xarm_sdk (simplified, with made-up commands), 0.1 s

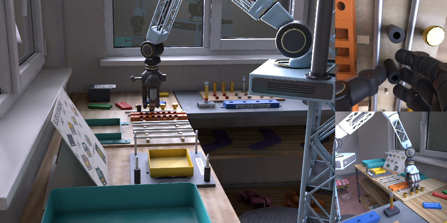R 702 -55 60, 6 -10 -99, 53 -84 12, 15, tips 0 -17 175, 30 14 176, 0 21 179, -30 15 176. Base. Camera -197 1828 627, 38 -88 -28, -92 -40 0
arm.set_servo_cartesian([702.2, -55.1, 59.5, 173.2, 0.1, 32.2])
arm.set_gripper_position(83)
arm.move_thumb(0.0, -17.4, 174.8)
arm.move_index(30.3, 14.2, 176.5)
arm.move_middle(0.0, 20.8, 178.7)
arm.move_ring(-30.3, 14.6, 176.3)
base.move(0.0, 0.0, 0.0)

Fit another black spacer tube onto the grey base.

arm.set_servo_cartesian([702.3, -55.1, 59.7, 173.2, 0.0, 32.2])
arm.set_gripper_position(1)
arm.move_thumb(0.0, -9.5, 171.7)
arm.move_index(30.3, 12.1, 176.2)
arm.move_middle(0.0, 9.8, 175.7)
arm.move_ring(-30.3, 13.0, 176.1)
